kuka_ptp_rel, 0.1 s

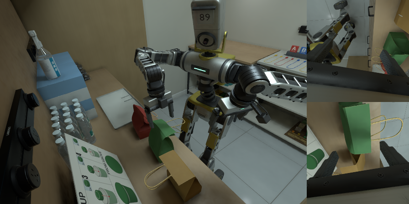R joints 109 2 -95 65 -68 85 -18, 481 73 1117, 2 17 -98, -99 14 0, 96. L joints 122 71 -99 108 -55 103 -74, 344 283 1154, -15 -27 -95, 88 -47 0, 110. Torso joints 447. Base. Camera 818 458 1574, -50 -64 -57, -74 66 -9

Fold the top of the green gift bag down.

R: PTP_REL {A1 -0.37, A2 -2.49, A3 0.00, A4 -3.80, A5 -0.05, A6 0.41, A7 -1.22}
